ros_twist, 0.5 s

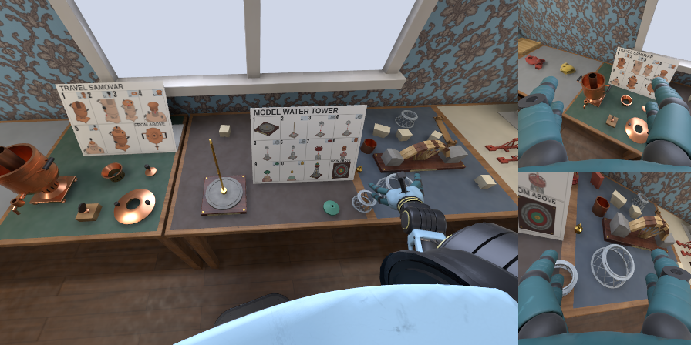R 325 -558 147, 65 -53 -54, -30 -83 46, 112, tips 19 -66 131, 19 66 131, -19 66 131, -19 -66 131. L 469 501 509, 91 16 -38, 17 -99 0, 112, tips 19 66 131, 19 -66 131, -19 -66 131, -19 66 131. Base. Head -18 54. Camera 120 -22 722, 56 -18 -81, -31 -95 0

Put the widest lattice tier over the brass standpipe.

right_twist: {linear: {x: 0.040, y: -0.161, z: -0.072}, angular: {x: 0.55, y: -0.53, z: -0.61}}
right_gripper: {position: 0.112}
right_thumb: {thumb_x: 0.000, thumb_y: 0.000, thumb_z: 0.000}
right_index: {index_x: 0.000, index_y: 0.000, index_z: 0.000}
right_middle: {middle_x: 0.000, middle_y: 0.000, middle_z: 0.000}
right_ring: {ring_x: 0.000, ring_y: 0.000, ring_z: 0.000}
left_twist: {linear: {x: 0.002, y: -0.002, z: 0.000}, angular: {x: 0.00, y: 0.00, z: 0.00}}
left_gripper: {position: 0.112}
left_thumb: {thumb_x: 0.000, thumb_y: 0.000, thumb_z: 0.000}
left_index: {index_x: 0.000, index_y: 0.000, index_z: 0.000}
left_middle: {middle_x: 0.000, middle_y: 0.000, middle_z: 0.000}
left_ring: {ring_x: 0.000, ring_y: 0.000, ring_z: 0.000}
cmd_vel: {linear: {x: 0.000, y: 0.000}, angular: {z: 0.000}}
head: {pan: 0.00, tilt: 0.00}
